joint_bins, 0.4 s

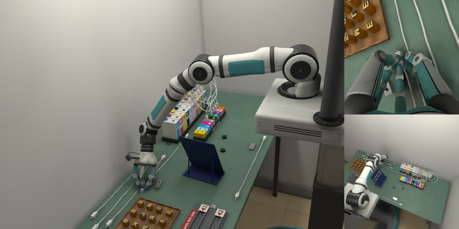R joints -11 87 56 52 53 47, 640 268 813, -15 61 -78, 20 -75 -63, 7, tips 0 -15 145, 14 -5 149, 8 5 142, -8 3 144, -10 -8 151. Torso joints 865. Base. Camera -82 1171 1775, 45 -76 -48, -88 -46 -10

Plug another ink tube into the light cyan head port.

128 113 145 129 127 126 0 128 130 127 126 129 127 126 126 127 129 126 127 131 129 128 128 128 128 128
